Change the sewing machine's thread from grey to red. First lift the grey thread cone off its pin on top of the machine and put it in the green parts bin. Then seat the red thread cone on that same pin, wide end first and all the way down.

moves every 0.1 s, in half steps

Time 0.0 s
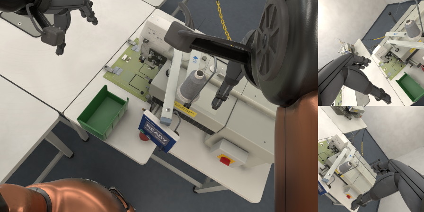C564 R538564292500600500551500586081t513490603i518589604m503590605r489590602e524550201 L473587326499600500450499413081t513510603i518411604m503411605r489410602e399551257

hold
L505504502499500496500
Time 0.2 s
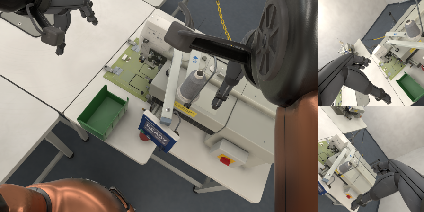C564 R538564292500600500551500586081t513490603i518589604m503590605r489590602e524550201 L473587326500600499450499413081t513510603i518411604m503411605r489410602e399551257

L516510509497500492500
L532522518493500488500
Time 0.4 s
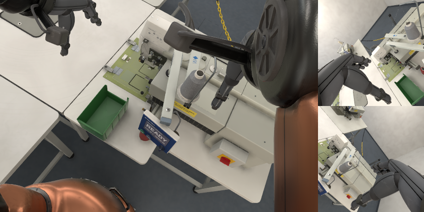C564 R538564292500600500551500586081t513490603i518589604m503590605r489590602e524550201 L475588327503600498450500413081t513510603i518411604m503411605r489410602e400551258

L549534529489502481500
L563542534486502473500
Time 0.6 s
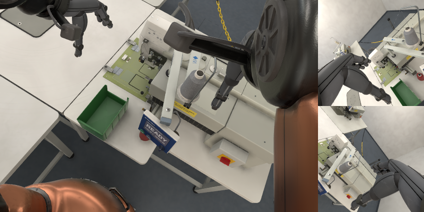C564 R538564292500600500551500586081t513490603i518589604m503590605r489590602e524550201 L482593330511599493449499414081t513510603i518411604m503411605r489410602e403550261

L569546537485502471500
L568546535485502471500
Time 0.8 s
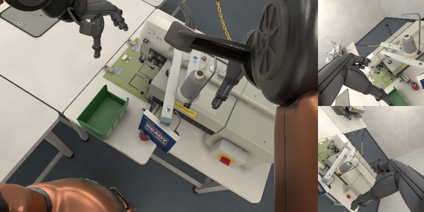C564 R538564292500600500551500586081t513490603i518589604m503590605r489590602e524550201 L490598334522597487449500414081t513510603i518411604m503411605r489410602e407550267

L567548533483500472500
L568550531483500472500
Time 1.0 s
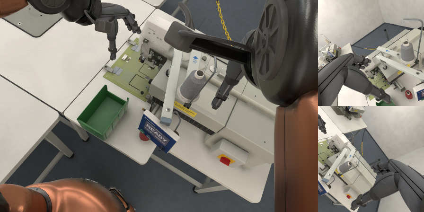C564 R538564292500600500551500586081t513490603i518589604m503590605r489590602e524550201 L498603338532593480449499414081t513510603i518411604m503411605r489410602e411551272

L568552531485502471500
L568552531485502471500
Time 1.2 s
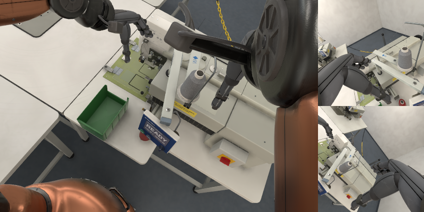C564 R538564292500600500551500586081t513490603i518589604m503590605r489590602e524550201 L505609341541588475448500415081t513510603i518411604m503411605r489410602e416553279

L568554531483500470500
L566554529483500472500
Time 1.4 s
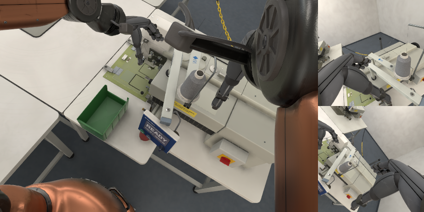C564 R538564292500600500551500586081t513490603i518589604m503590605r489590602e524550201 L513615344550581469448499415081t513510603i518411604m503411605r489410602e419556286

L560552525486500473500
L547542519487500477500
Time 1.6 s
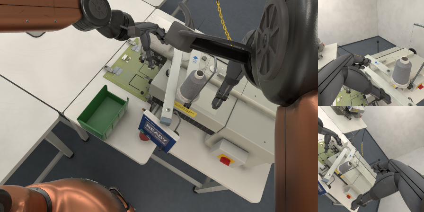C564 R538564293500600500551500586081t513490603i518589604m503590605r489590602e524550201 L520620346557574465448500415081t513510603i518411604m503411605r489410602e422561294

L530528513490500484500
L517514507495500491500
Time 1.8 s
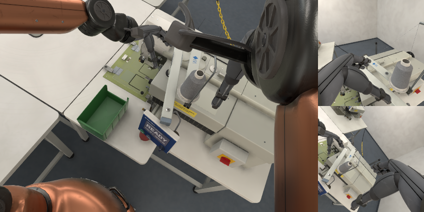C564 R538564293500600500551500586081t513490603i518589604m503590605r489590602e524550201 L523623347561570462448499415081t513510603i518411604m503411605r489410602e422565300

hold
hold
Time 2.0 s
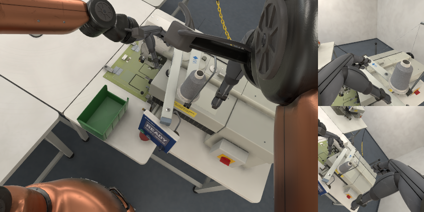C564 R538564292500600500551500586081t513490603i518589604m503590605r489590602e524550201 L523623347561569462448500415081t513510603i518411604m503411605r489410602e423566301

hold
L501500497t500499500i500501500m500501500r500501500
